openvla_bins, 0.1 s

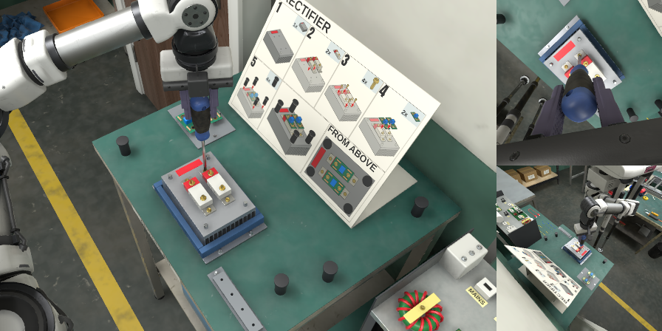R -83 -96 908, -2 60 80, 99 -8 8, 33. Base. Camera 906, 0 -60 -80

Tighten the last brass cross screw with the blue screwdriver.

129 128 128 128 155 163 56 128 128 128
